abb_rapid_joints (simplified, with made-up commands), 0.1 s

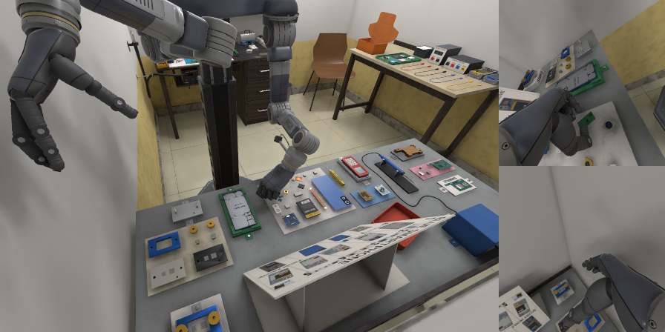R joints -20 102 62 78 -66 -90 13, 613 -332 471, 38 43 -82, 58 -80 -15, 96, tips 15 -12 123, 21 106 124, 4 106 125, -13 107 122, -28 104 102. L joints -4 17 -6 80 37 -82 -67, 458 38 14, 0 -3 -100, -24 97 -3, 13, tips 17 -27 106, 18 -67 107, 6 -43 74, -10 -40 66, -21 -39 59. Torso joints 631. Base. Camera 933 -218 654, -69 25 -68, 34 94 1
T_ROB_R: MoveAbsJ [-19.9,102.4,62.5,77.8,-65.9,-89.7,13.2], v10, fine, tool0;
T_ROB_R: g_MoveTo 96.0;
T_ROB_R: Set_thumb [14.9,-12.0,123.1];
T_ROB_R: Set_index [21.1,105.7,124.2];
T_ROB_R: Set_middle [3.9,106.3,125.3];
T_ROB_R: Set_ring [-12.5,106.7,121.6];
T_ROB_R: Set_little [-28.1,104.4,102.2];
T_ROB_L: MoveAbsJ [-3.7,17.4,-5.9,80.2,37.1,-81.7,-66.7], v10, fine, tool0;
T_ROB_L: g_MoveTo 13.3;
T_ROB_L: Set_thumb [17.0,-26.8,106.3];
T_ROB_L: Set_index [17.5,-66.9,107.4];
T_ROB_L: Set_middle [6.3,-43.3,74.2];
T_ROB_L: Set_ring [-9.8,-40.2,66.3];
T_ROB_L: Set_little [-21.4,-38.9,59.2];
Set_torso [631.4];
Set_base [0.0,0.0,0.0];

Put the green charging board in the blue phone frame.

T_ROB_L: MoveAbsJ [-3.7,17.4,-5.9,79.9,37.2,-81.4,-66.9], v20, fine, tool0;
T_ROB_L: Set_thumb [16.9,-26.1,106.3];
T_ROB_L: Set_index [17.5,-67.0,107.4];
T_ROB_L: Set_middle [6.3,-43.4,73.6];
T_ROB_L: Set_ring [-9.8,-40.2,66.5];
T_ROB_L: Set_little [-21.2,-38.9,59.0];
